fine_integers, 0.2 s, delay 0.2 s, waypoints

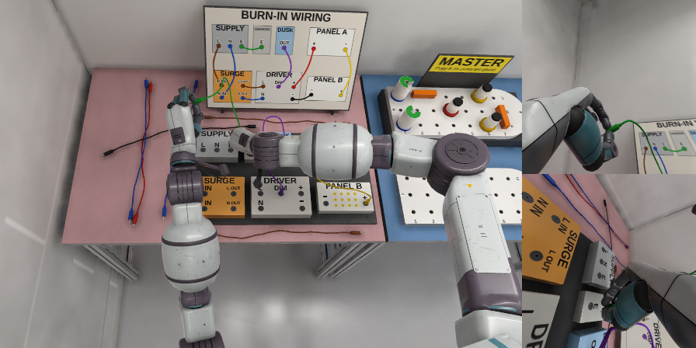R 783 -29 93, 29 -47 -83, 72 68 -14, 0, tips 22 47 152, 33 68 155, 8 65 154. L 845 139 303, 83 -37 -42, -52 -26 -81, 0, tips 26 -44 134, 29 -68 135, 9 -55 78. Base. Camera 216 198 1201, 38 -18 -91, -28 -96 7
78322,-2865,9303,9861,24378,-4707,0,2237,4656,15220,3322,6773,15450,840,6504,15407,84463,13940,30327,-17252,16385,-14420,0,2647,-4371,13377,2871,-6842,13484,899,-5541,7834,0,0,0

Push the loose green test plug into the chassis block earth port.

78330,-3323,9519,13819,25654,-1997,0,2280,5168,15026,3249,6476,15310,825,6161,15256,84459,13931,30330,-17294,16507,-14427,0,2832,-5408,12990,3034,-5700,12789,900,-5543,7826,-44,38,-6
